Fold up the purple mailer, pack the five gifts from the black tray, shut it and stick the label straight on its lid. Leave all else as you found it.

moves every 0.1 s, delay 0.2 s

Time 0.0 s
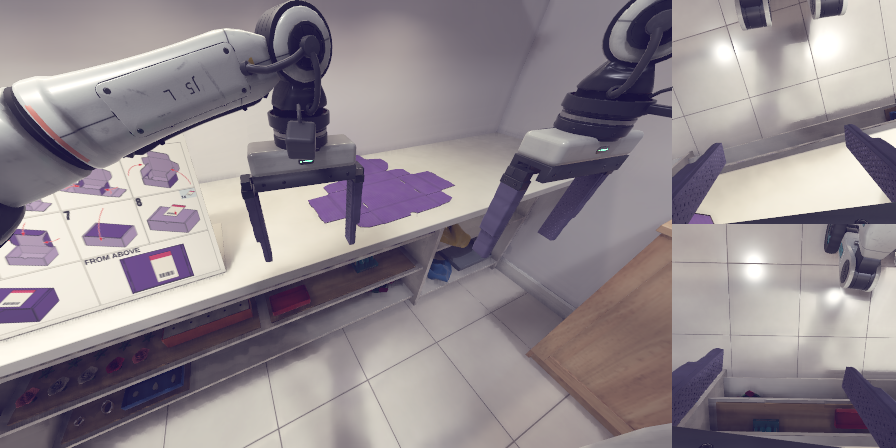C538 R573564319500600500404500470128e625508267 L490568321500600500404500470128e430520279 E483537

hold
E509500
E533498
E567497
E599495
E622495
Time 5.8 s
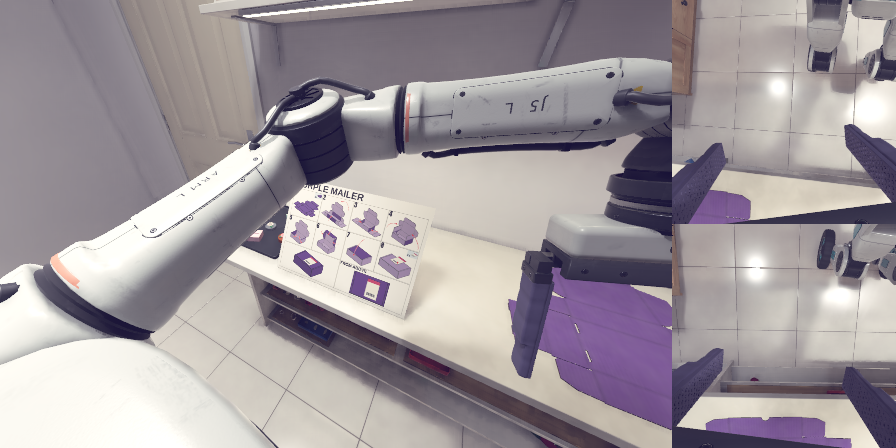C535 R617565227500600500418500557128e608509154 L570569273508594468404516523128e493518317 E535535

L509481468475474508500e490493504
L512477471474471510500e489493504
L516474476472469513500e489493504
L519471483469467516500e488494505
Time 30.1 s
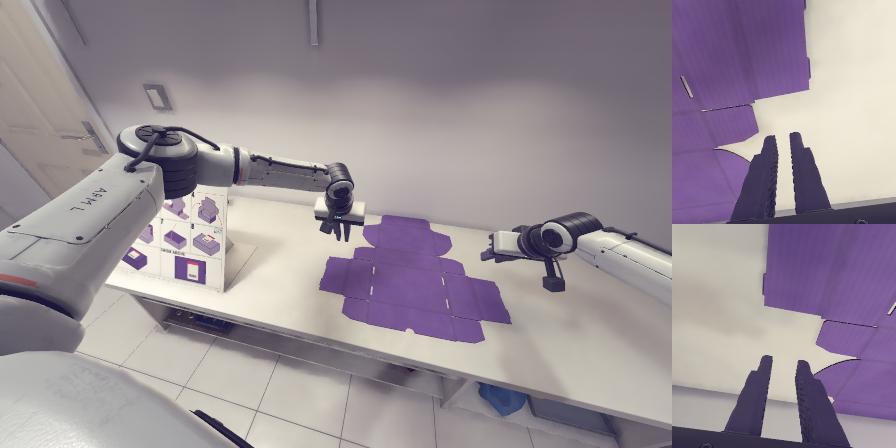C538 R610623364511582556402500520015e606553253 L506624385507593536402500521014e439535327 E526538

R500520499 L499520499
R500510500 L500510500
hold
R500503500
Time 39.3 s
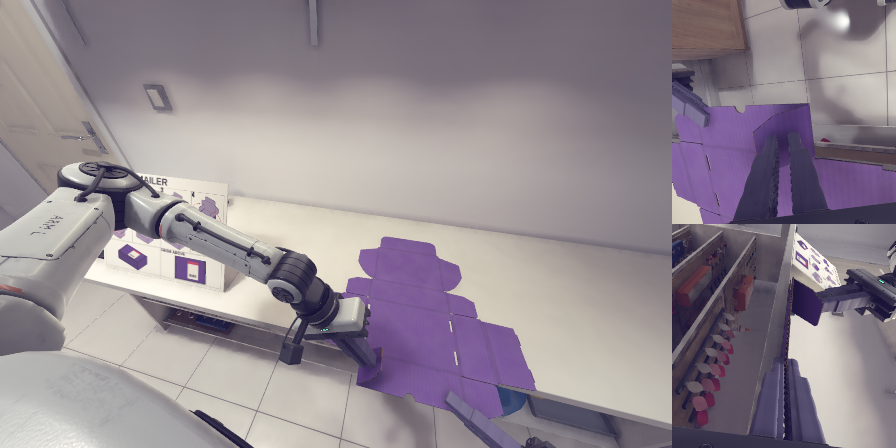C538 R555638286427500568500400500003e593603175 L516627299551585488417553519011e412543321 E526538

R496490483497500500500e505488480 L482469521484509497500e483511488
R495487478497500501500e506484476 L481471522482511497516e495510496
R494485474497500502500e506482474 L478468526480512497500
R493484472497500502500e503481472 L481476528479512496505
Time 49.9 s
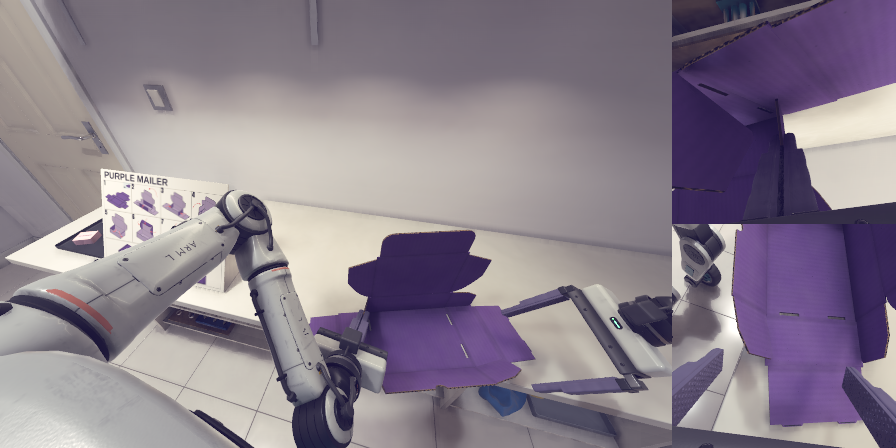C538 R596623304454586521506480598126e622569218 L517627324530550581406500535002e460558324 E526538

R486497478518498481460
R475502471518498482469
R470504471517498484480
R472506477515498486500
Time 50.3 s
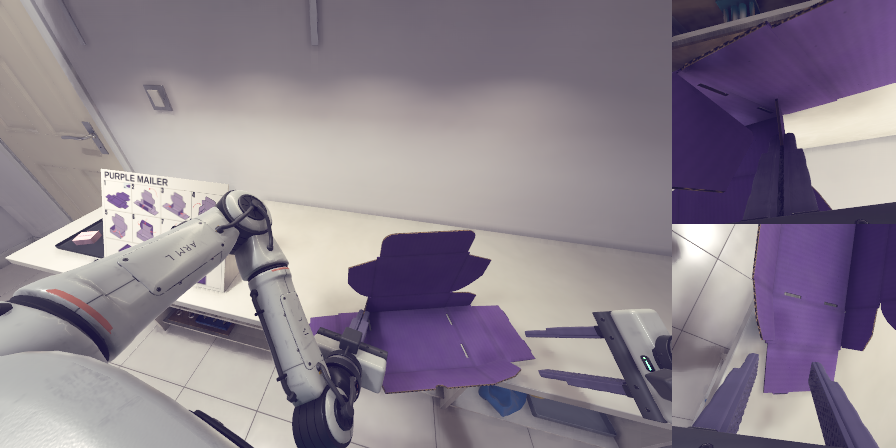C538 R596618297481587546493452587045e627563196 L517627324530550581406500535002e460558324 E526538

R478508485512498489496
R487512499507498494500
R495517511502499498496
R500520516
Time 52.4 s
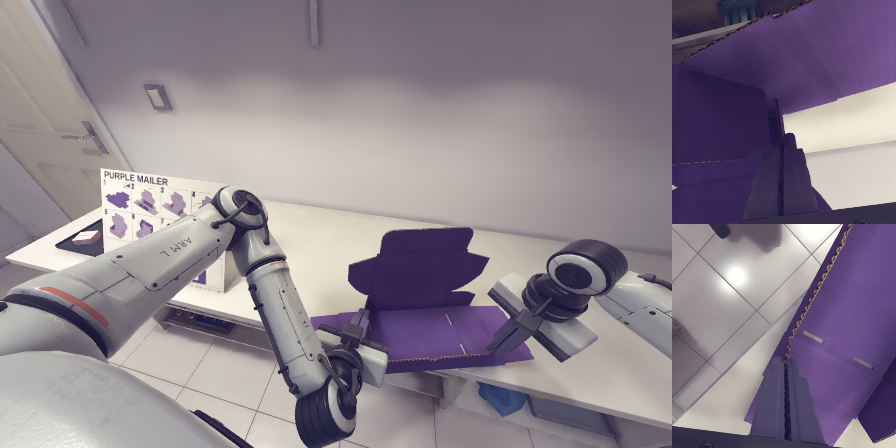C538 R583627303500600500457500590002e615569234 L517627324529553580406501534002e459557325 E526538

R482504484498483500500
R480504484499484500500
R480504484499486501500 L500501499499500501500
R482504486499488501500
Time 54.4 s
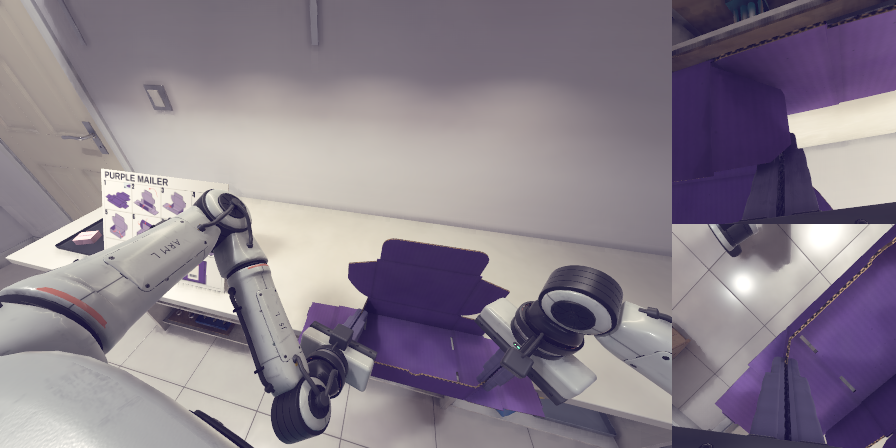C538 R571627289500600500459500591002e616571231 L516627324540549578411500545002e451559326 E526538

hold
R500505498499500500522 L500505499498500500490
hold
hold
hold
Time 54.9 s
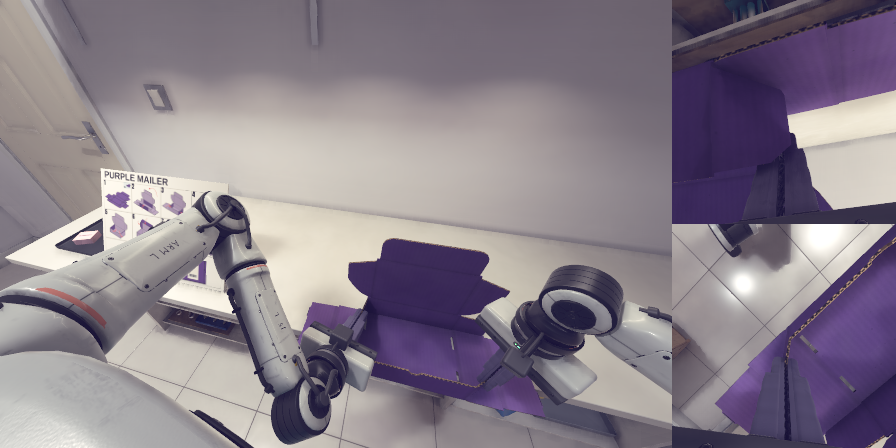C538 R571627289500600500459500591002e616571231 L516627324540549578411500545003e450559325 E526538

hold
hold
R502500501499500501514
R511499505498502504500 L500504499e496503499
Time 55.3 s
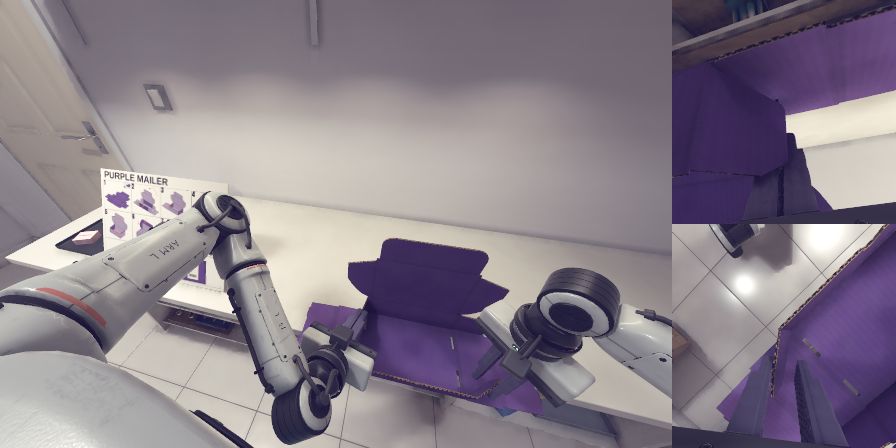C538 R571628289500600499459501591024e616572230 L516627324539549578411500545002e450559325 E526538

R522499509497505507516 L500503499e493505499
R526500510497506510500
R525500510497508511525
R521500512496512515500
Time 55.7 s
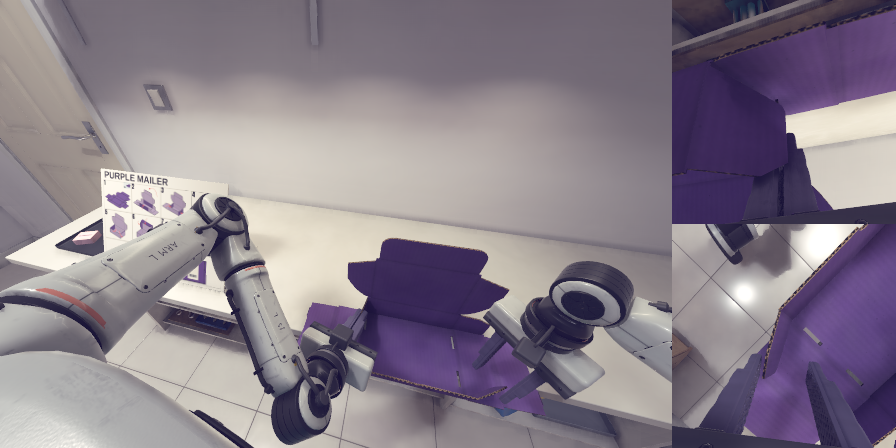C538 R576628291494600496462502592054e617571229 L516627324539549578411500545002e449560325 E526538

R517501515497517519528
R515501516498519520500
R513501515498519520528
R510503515499518520500e498505498
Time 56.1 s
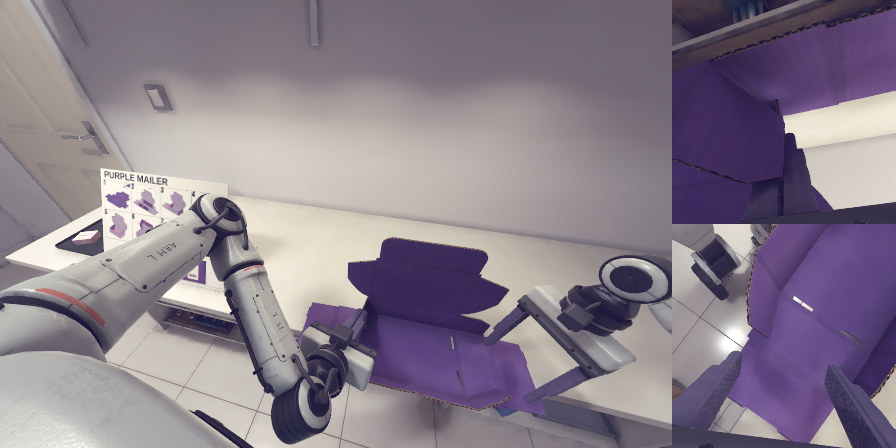C538 R586628296469595494480500598100e618571226 L516627324539549578411500545002e449560325 E526538

R507504514500516519500e498505498
R503503509501510511500e498506498
Re499504499
R500500501500500500500
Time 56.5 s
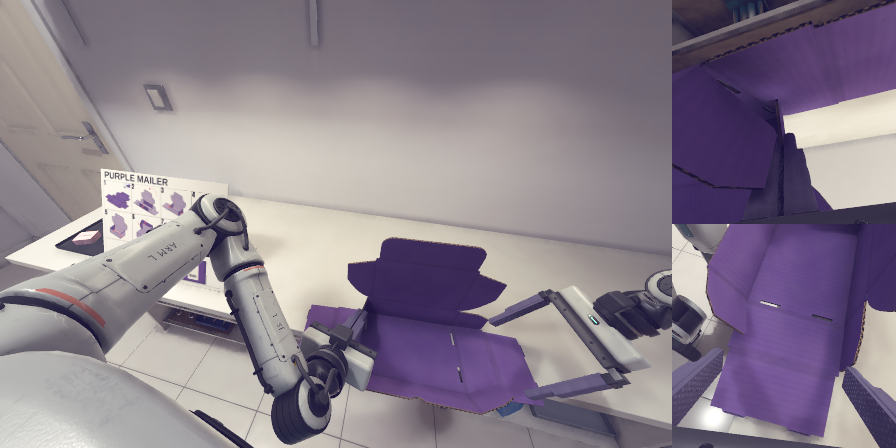C538 R590629303441581504507500600128e617573226 L516627324539549578411500545002e449561325 E526538

hold
hold
R498493488510492500470
R495485475519483500460
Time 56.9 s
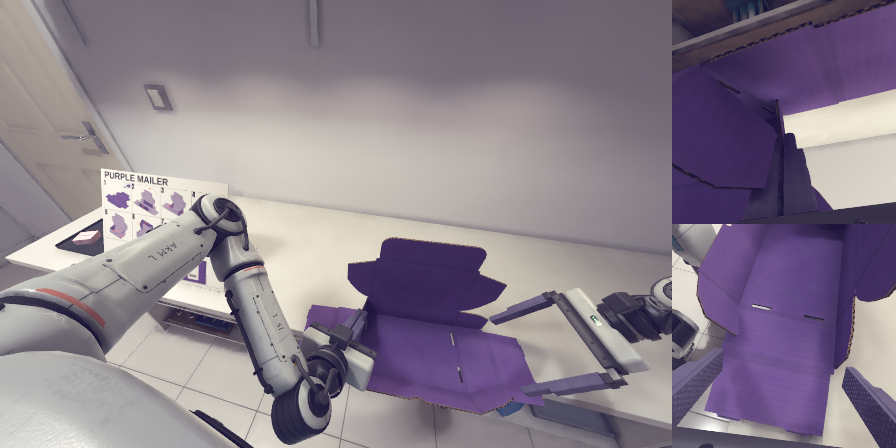C538 R590629303438579506510500600128e617574226 L516627324539549578411500545002e449561325 E526538

R492483470523480501460
R489485471524478501460 L500502499
R485488469525476501460
R480492469525477502460
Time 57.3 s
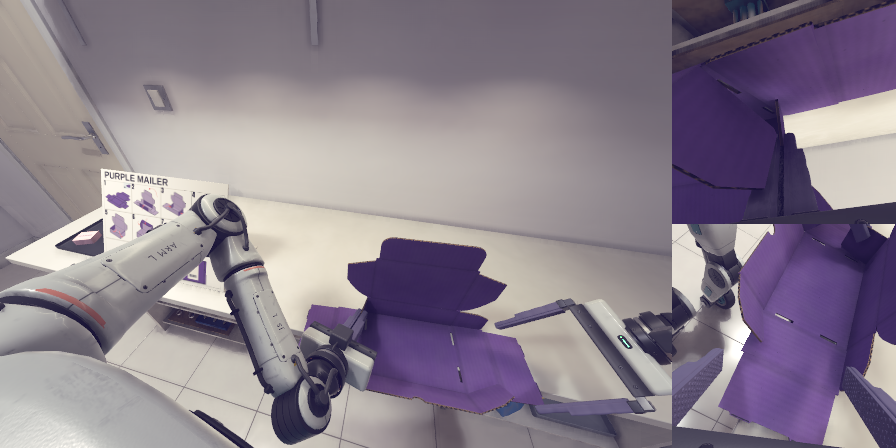C538 R588624295437576512490476597122e621575212 L516627324539549578411500545002e449561325 E526538

R479503481516485502460
R480514496506493501460
R479519503501498500468e496508504
R481519504500500500460e496507504
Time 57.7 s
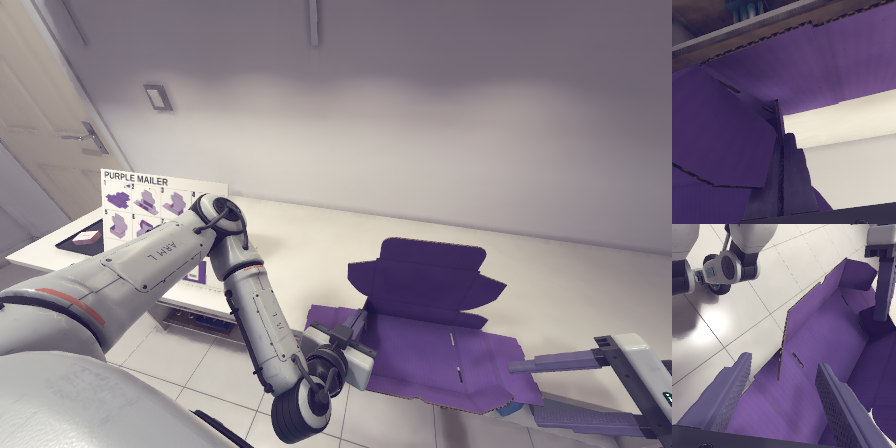C538 R581621283431571517463446576058e622575197 L516627324539549578411500545002e448560325 E526538

R489512503
hold
hold
hold
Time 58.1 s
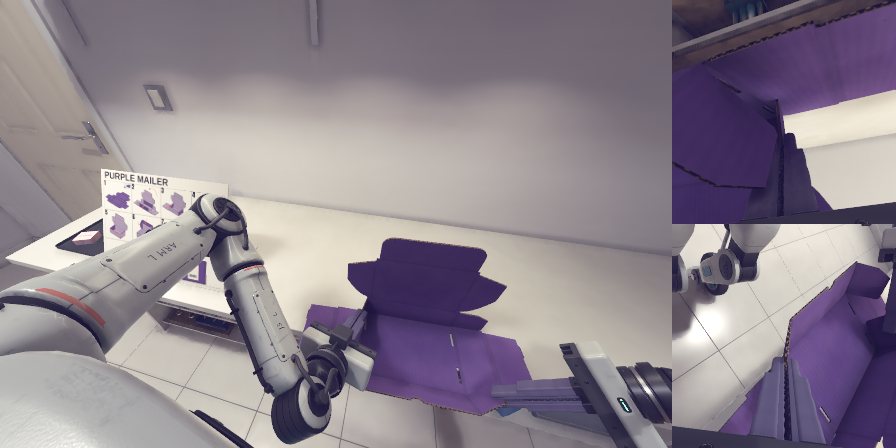C538 R573628284431570516462445574002e621578198 L516628324539549578411499545002e449561325 E526538

hold
R500502504493500500500
R500501506486499501500
R500501508481499502500
R500501508478500503500
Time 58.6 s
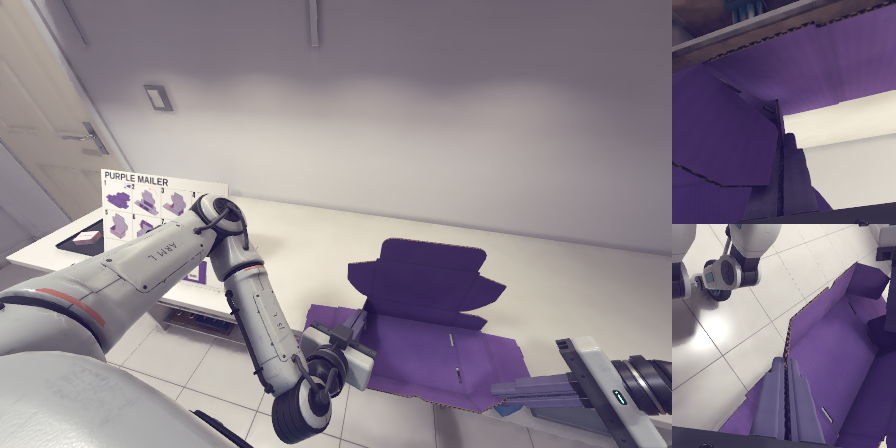C538 R573628285430570510462450578002e620579201 L516628324539549578411499545002e449561325 E526538

R499501507477501503500
R497502505476502503500
R496502502477503503500
R495502500480504503500
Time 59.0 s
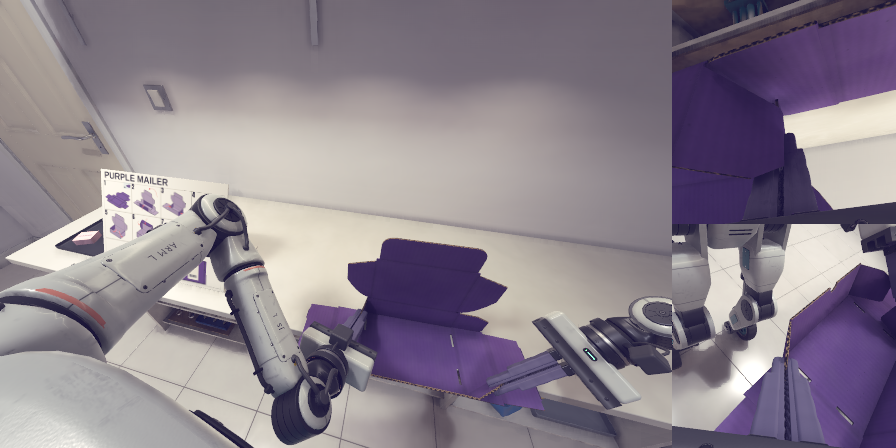C538 R573628288426566486462477590002e616579220 L516627324539549578411500545002e449561325 E526538

R495502499486503502500
R496501499491502501500
R498500499
R499500500
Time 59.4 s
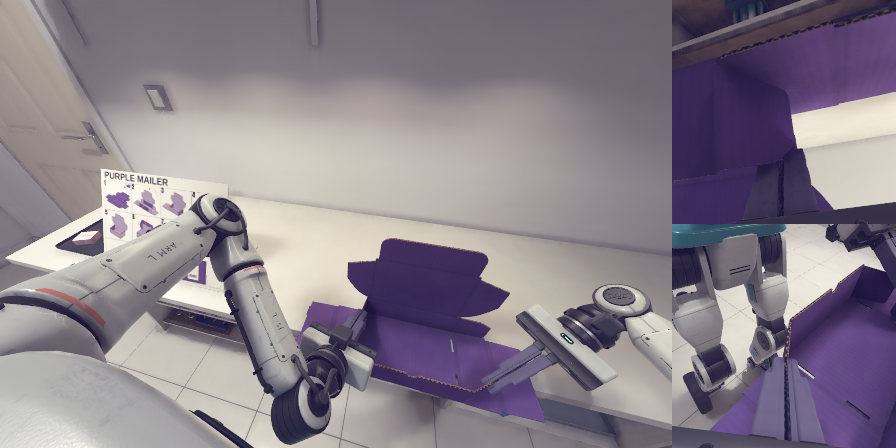C538 R571629287423557472466499594002e610579232 L516627324539549578411500545002e448561325 E526538

hold
hold
L500503499499501501509
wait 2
L501502499500500500500
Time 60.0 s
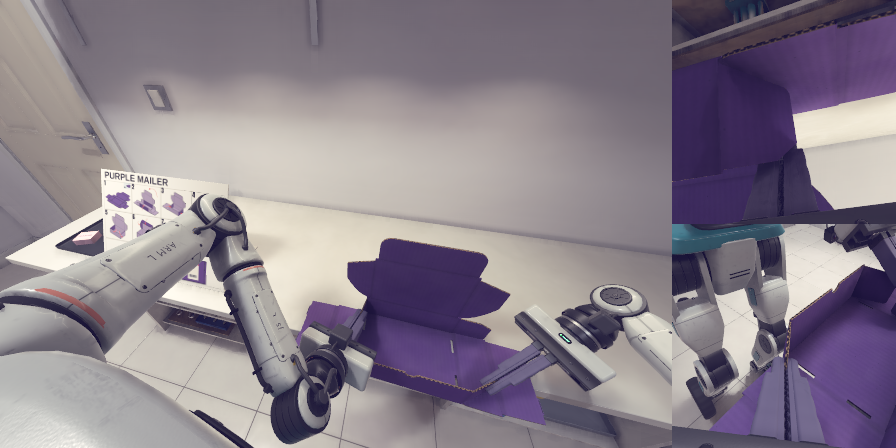C538 R571628287422557472467501594002e610580233 L516628324539549578411500545002e448561325 E526538

L501502500502500499509e499508498
L501502500504500498500e498514496
L501501500506500497500
L501501500506501497509e499514495
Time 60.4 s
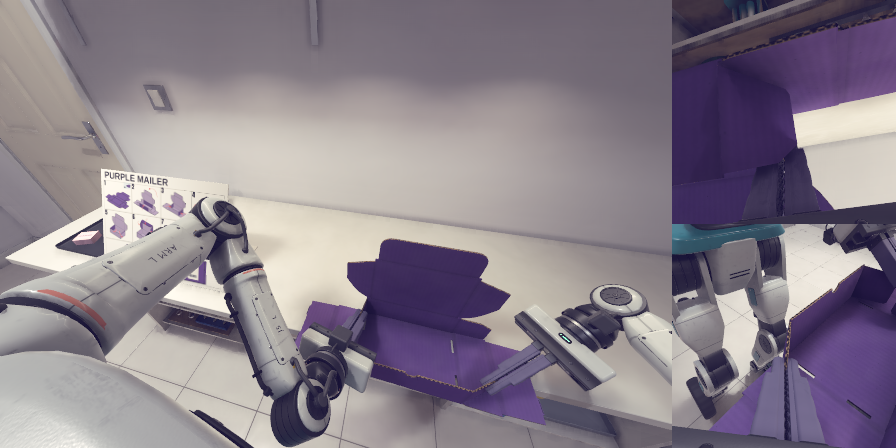C538 R571628287422557472467501594002e610579233 L516628324540547579411500545003e448562325 E526538

L501501500506501497500
L500501499506501497500e498514495
hold
R500500501499501500500
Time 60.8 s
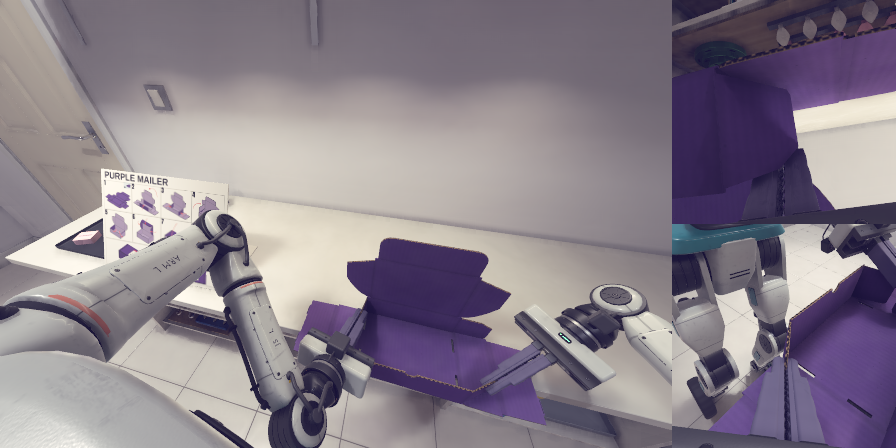C538 R571628287423557472467501594002e610579233 L516627324542538583411500545003e448567323 E526538

hold
hold
R500500500 L501503499501501499490
R500500500499501500520
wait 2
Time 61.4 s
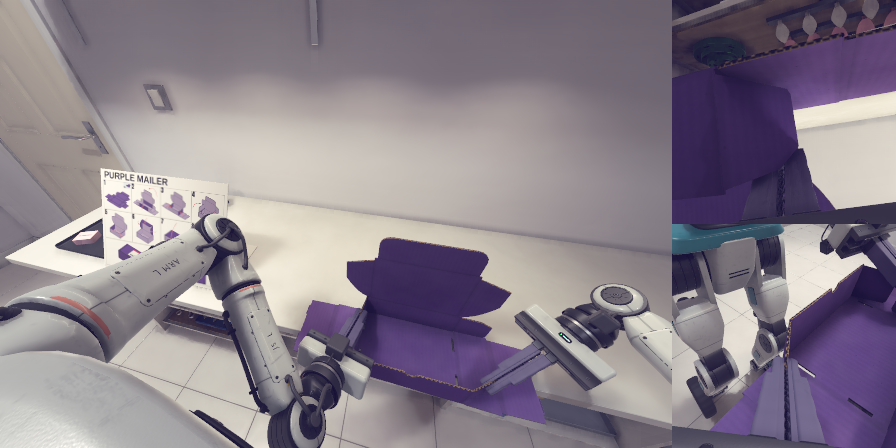C538 R571628287423557472467501594002e610579233 L516627324542537583411501545003e447569322 E526538

hold
hold
L500504500501500500500
R502499501500500500512
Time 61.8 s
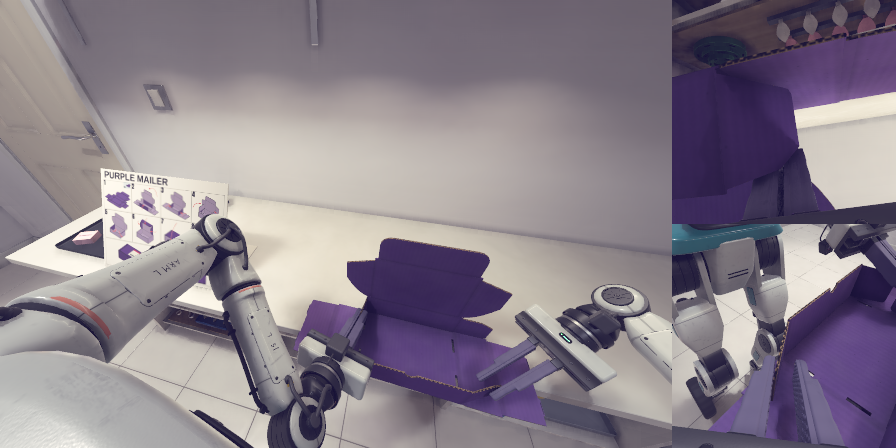C538 R571628287423557473468501595022e610580233 L516626324542536583411500545002e447569322 E526538

R511493504 L500504500e497505498
R521486508500500500517e503484511 L500503500e495506497
R525487510500503498500e506482508 Le497505498
R525493510501507495526
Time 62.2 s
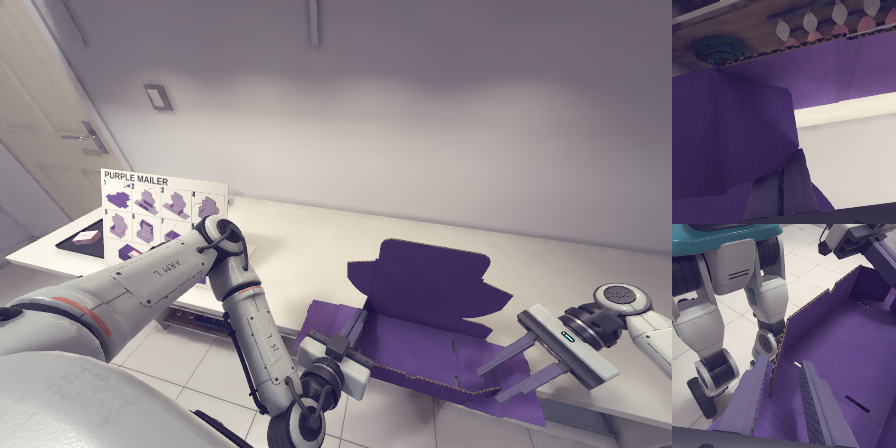C538 R573627288422557473468501595034e610578234 L516627324542536583411500545002e447570322 E526538

R525501511503512491500
R524507513504515488530
R519510514503516488500
R514510517501516489530
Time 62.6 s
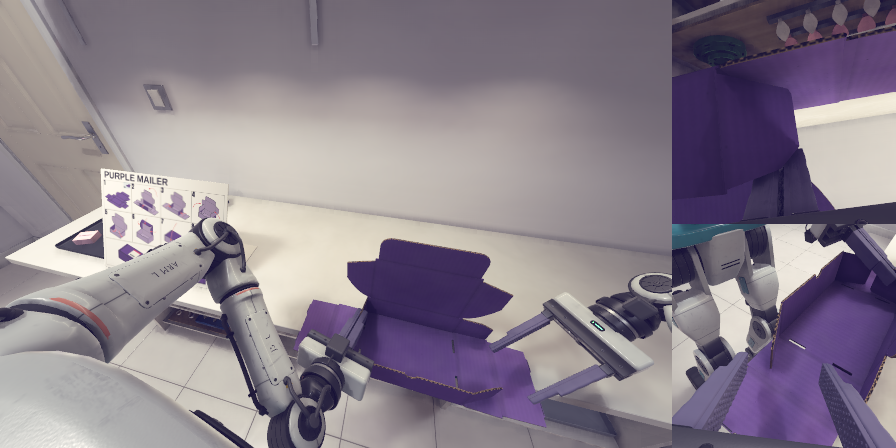C538 R584624293425563482478501598077e614573233 L516626324542536583411500545002e446570322 E526538

R509508519501516490500
R506507520501514491500
R503504512500508495500
hold
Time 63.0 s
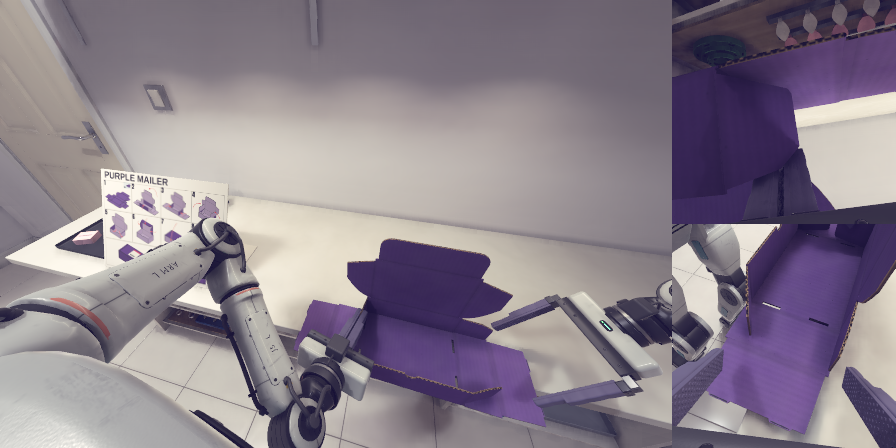C538 R590628300435576502503500600128e618572226 L516626324542536583411500545002e446570322 E526538

hold
hold
R487503501500497499500
R475506501500493497500
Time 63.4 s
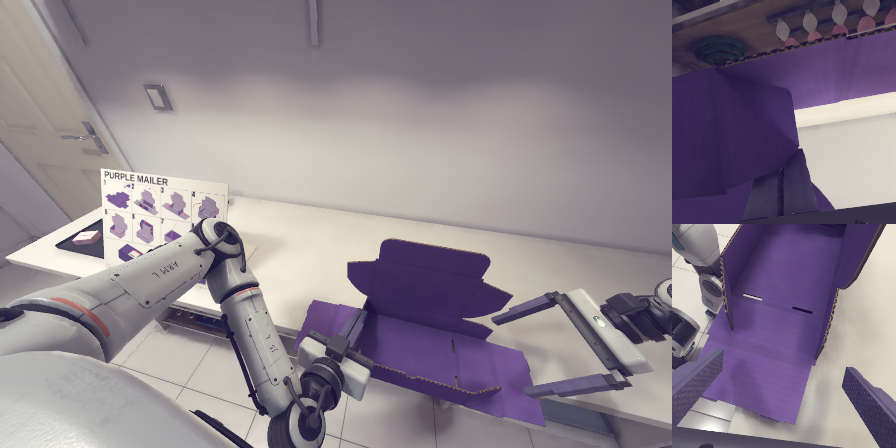C538 R591628303439579506510500600128e618572225 L516626324542536583411500545002e446571322 E526538

R476505494500493498500
R483503486500496501496
R488501483500502504500
R489500486500507506484
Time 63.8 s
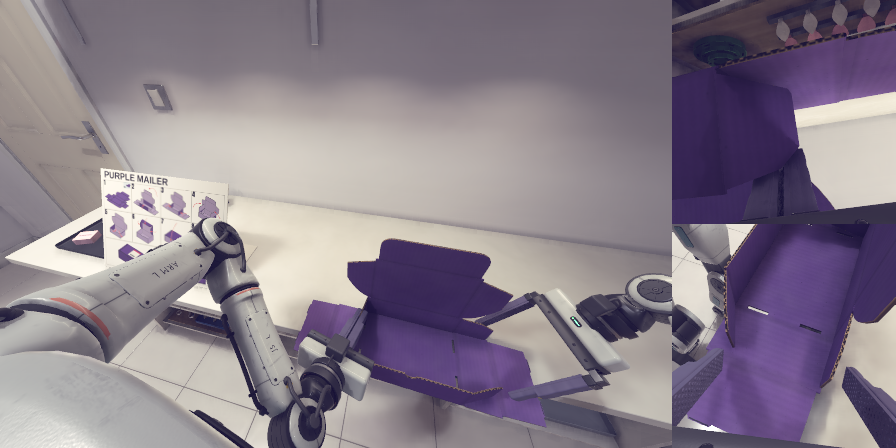C538 R583630301440580501502500600128e617574226 L516626324542536583411500545002e446571322 E526538

R487501495501515510500
R486500504502520512460e504507469
R489500505501514510471
R493500505501505507490
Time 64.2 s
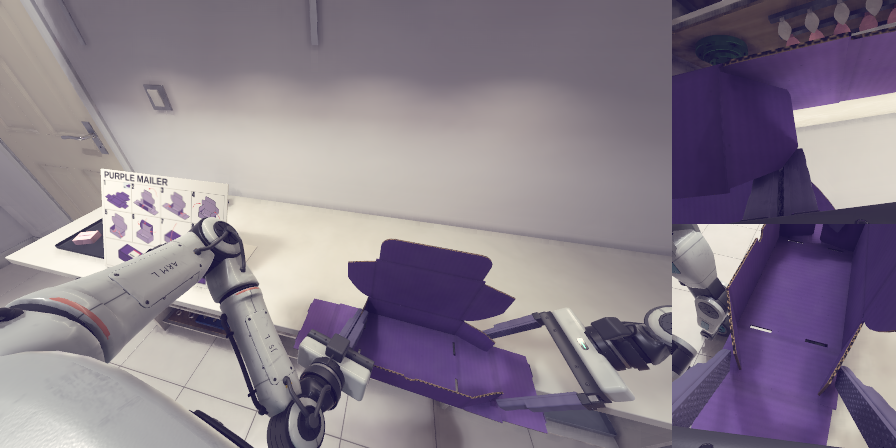C538 R577630297433573513519499598102e619577215 L516626324543536583411500546002e445570322 E526538

R491501505501500505490
R486501506501499504490
R477500508501500503486
R468500510500500501486
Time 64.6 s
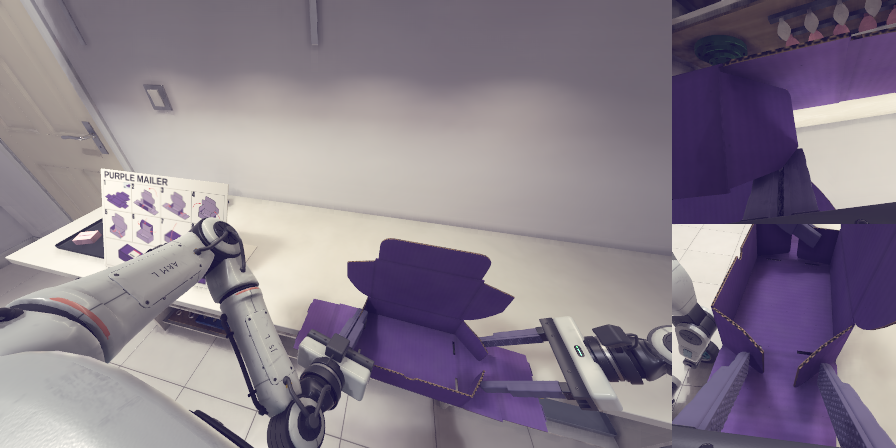C538 R573630299427566520527500596072e619579211 L516626324543536583411501546002e445570322 E526538

R464500510
R465500509500499500525
R478500507
R491500504500500500540
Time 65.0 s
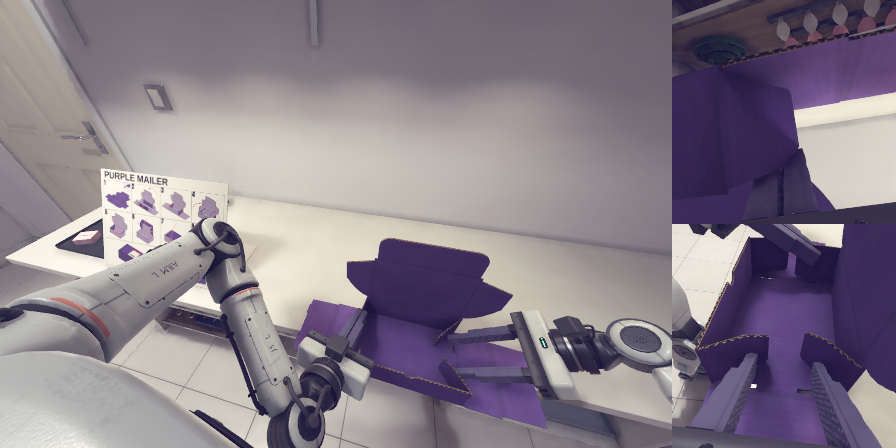C538 R560630303426565520527500596058e616582214 L516626324542536583411501545002e445571322 E526538

R497500501500500500540
R497501500500500500525
hold
R502500501500499500490
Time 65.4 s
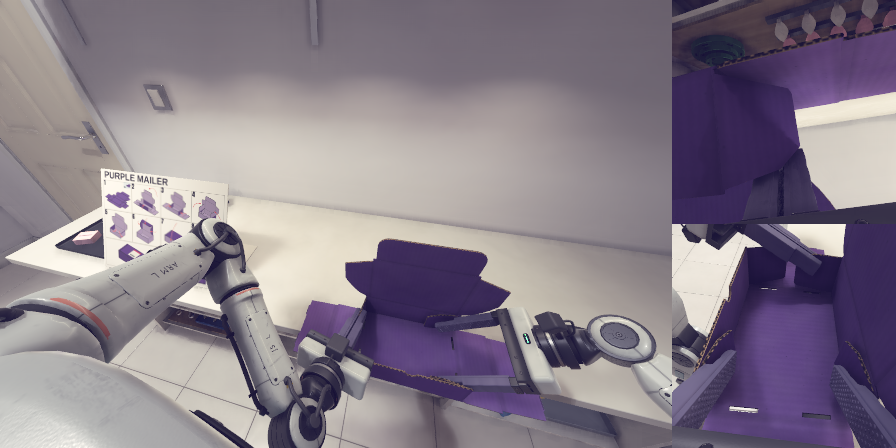C538 R555630304426564520527500596107e615583216 L515626324541536584410501544002e445571322 E526538

R514500497500499500490
R528500493500500500490
R538499490
R541497489500500500460
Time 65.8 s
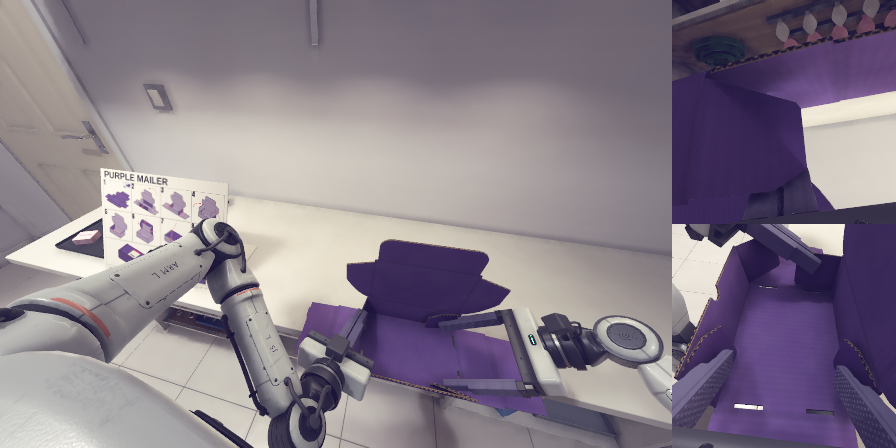C538 R559630303426564520526500596106e616583215 L516627324542536583411500545002e446571322 E526538

R544494488500500500460
R543491488500500500460
R527494492500500500460
R509499497
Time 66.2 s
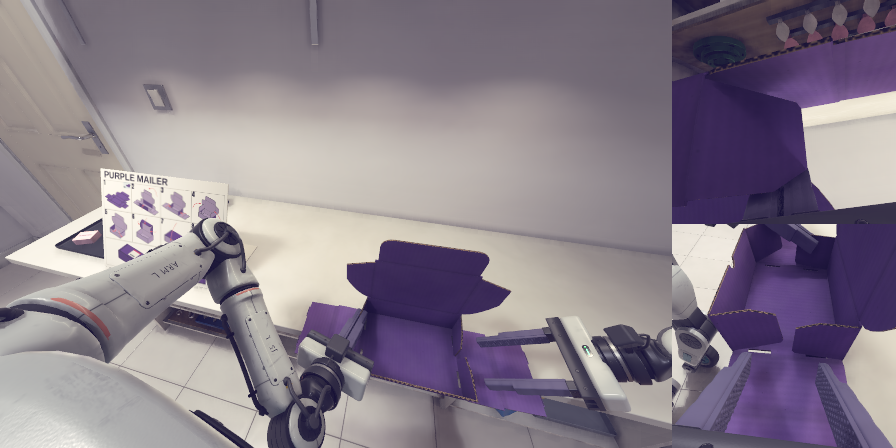C538 R578628298426564521527500596059e619579210 L516627324542536583411500545002e446571322 E526538

hold
hold
hold
hold
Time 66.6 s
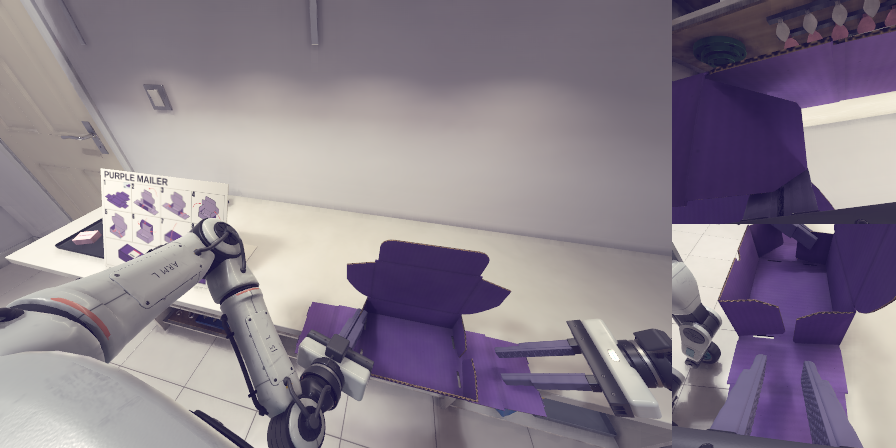C538 R582627297426564521527500596030e620577209 L516627324542536583411500545002e446571322 E526538

R506499497513486495500e502496501
R513498493527473491496
R516498491532470490500
R515498491533470490500
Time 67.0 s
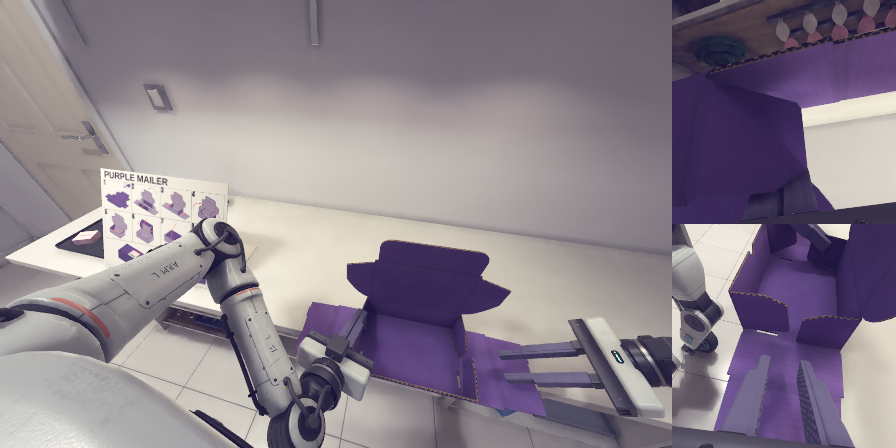C538 R584626296426565519512485598026e621577209 L516627324542536583411500545002e446571322 E526538

R515498491532469490500
R515498491532469490496
R515497491532469490500
R515499491531470491495
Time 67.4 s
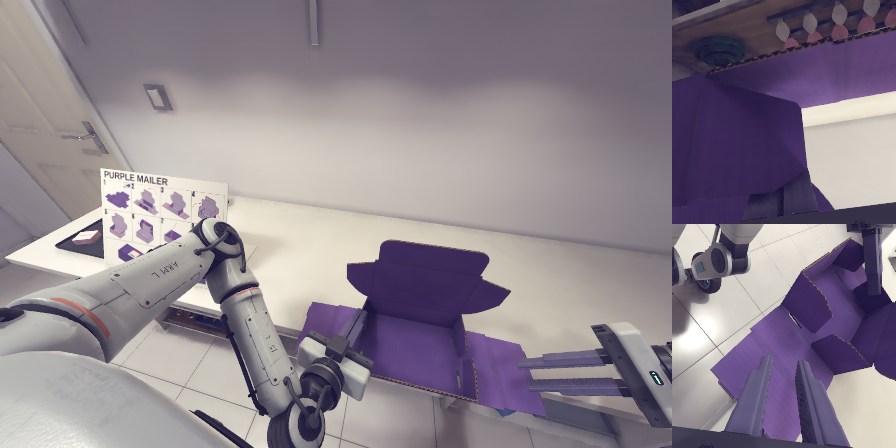C538 R591625292427567518464442573022e621576207 L516627324542536583411500545002e446571322 E526538

R518507489525476492500
R522516485517483493496
R523525485509490494500
R519532486
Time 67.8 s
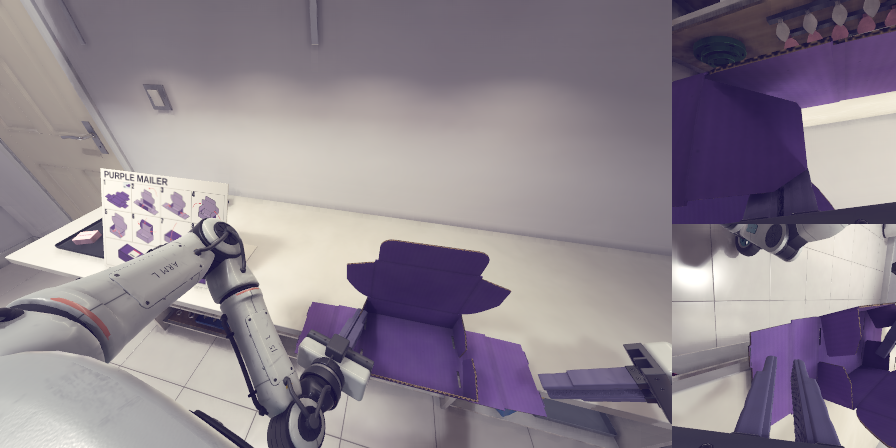C538 R599627287429568517436427524013e621576205 L516627324542536583411500545002e446571322 E526538

R511535492
R501532498499501499500e495507505
R485519504e497505500
R473502507500500499503e499503495
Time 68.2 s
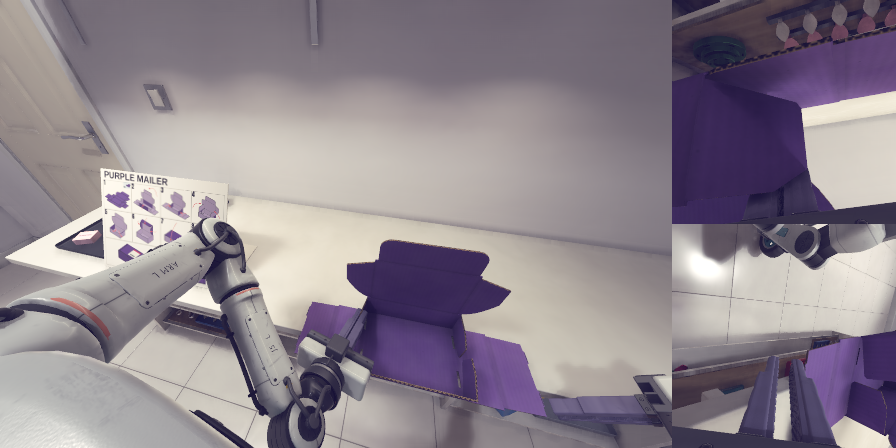C538 R605641282431570517432429516013e620579204 L516627324542536583411500545002e445571322 E526538

R478479508
R488461510500500500518
R488456518
R486456525500500500540
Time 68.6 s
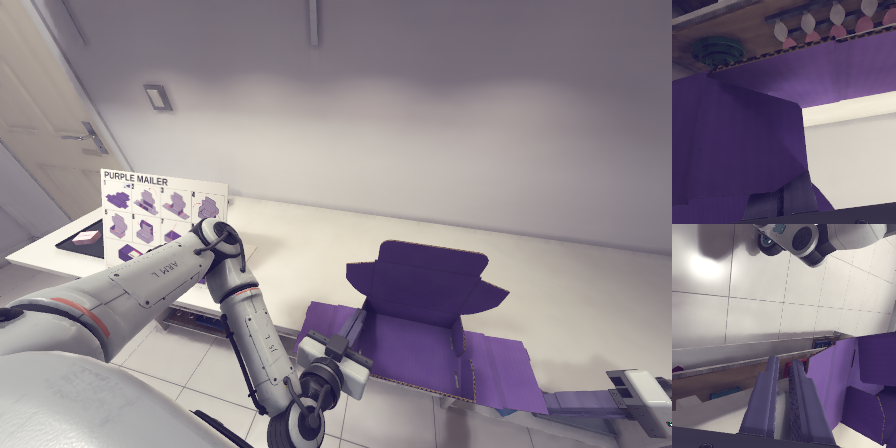C538 R597638285432571517431430517012e620579203 L515627324542536584411499545002e445571322 E526538

R479458526
R471461524500500501540
R462473521500500501540
R457487519500500501535
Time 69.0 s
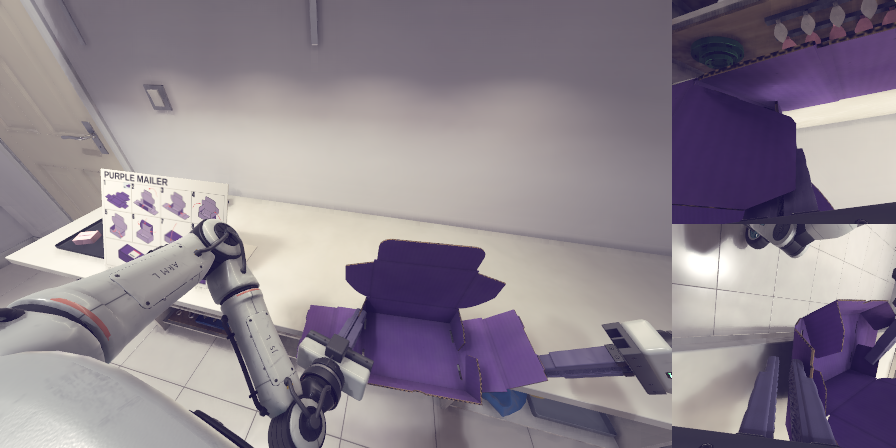C538 R589619295432571516431430517016e621576209 L515627324541536584410500544002e446571321 E526538

R458500514
R464507510e494507508
R479507505
R493502503
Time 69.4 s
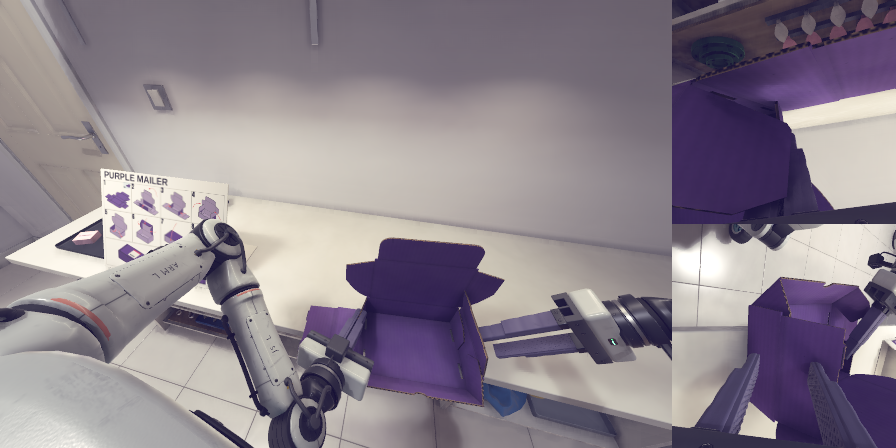C538 R571614302431571516431429517052e619577216 L516627324542536584411500545002e446571321 E526538

hold
hold
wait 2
R505487509501499493500
R509474518503498485500
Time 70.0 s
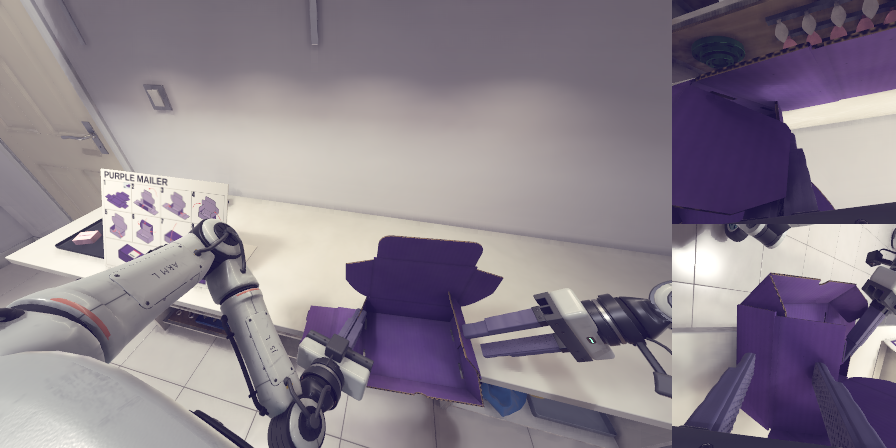C538 R568615303431571516431429517062e618578217 L515627324542536584410500545002e445571322 E526538

R504477521503499479500
R496490519503501475493
R493508516504503471500
R492522514505503469479
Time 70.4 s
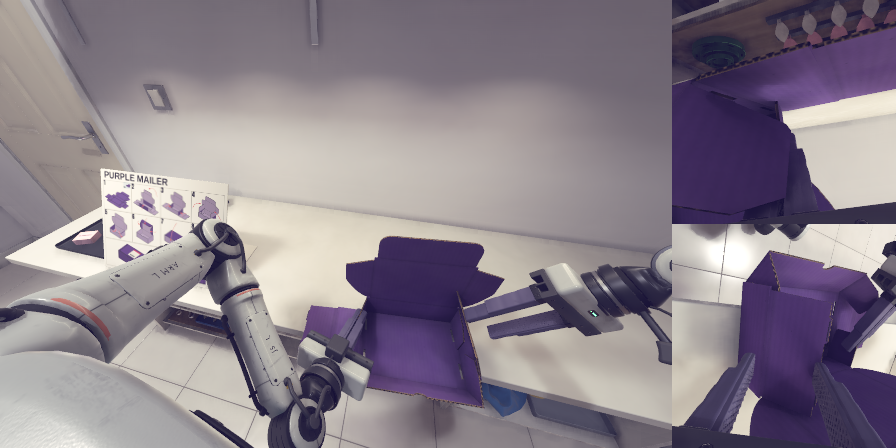C538 R569608309446582517419444513062e618572226 L516627324542536583411500545002e446571322 E526538

R499533510504503472500
R506538507503502477489
R512542503500501483500
R520552499496502487467
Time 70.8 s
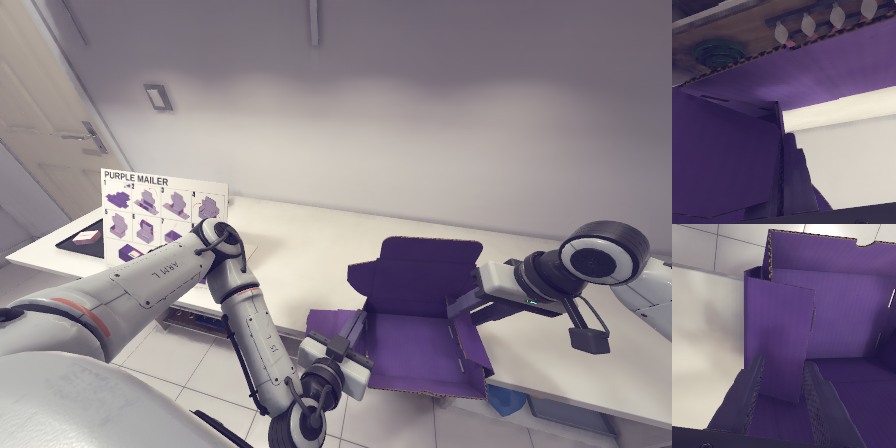C538 R566614315486596525403482514042e614569236 L516627324542537583411499545002e446571322 E526538

R523553497
R504503504499501502500 L502503503499500500500
R503504504
R500510503499501501516
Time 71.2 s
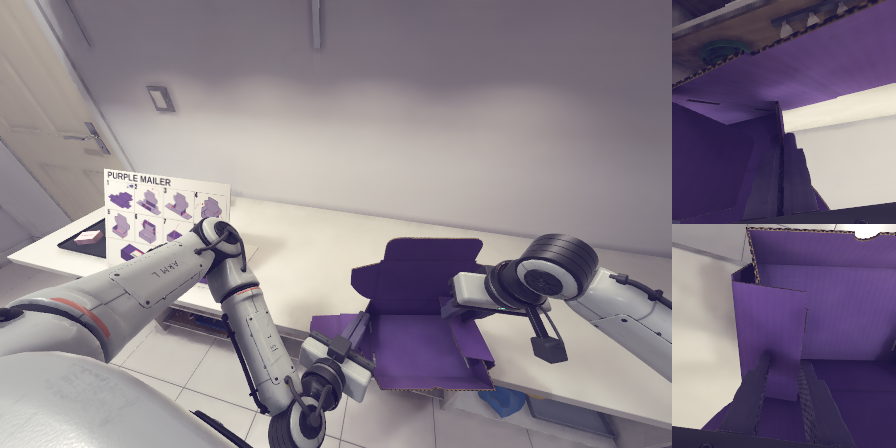C538 R565617318498595531401494510031e613570240 L518628324544537582412499548002e447570323 E526538

L499503500499499500500
R505508498
hold
hold
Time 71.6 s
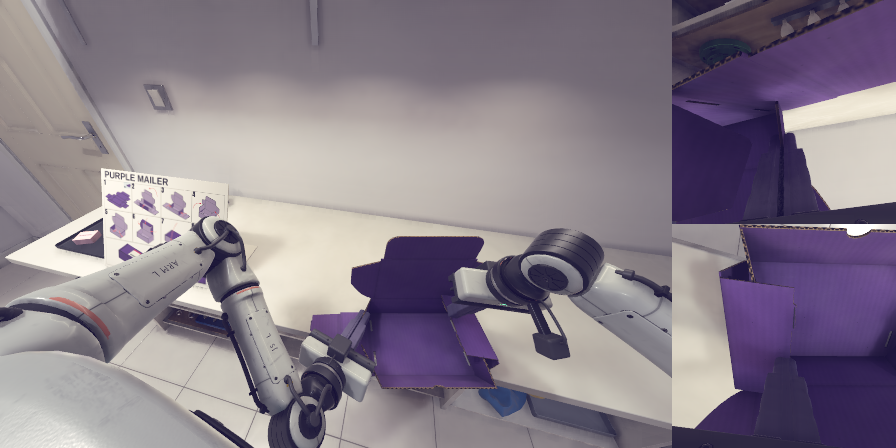C538 R564615319496595532401492510000e612570240 L518627324544537582412499548002e446570322 E526538

R500502500 L499503500499500500500
hold
R503495499499502501500
R508482496498506503500
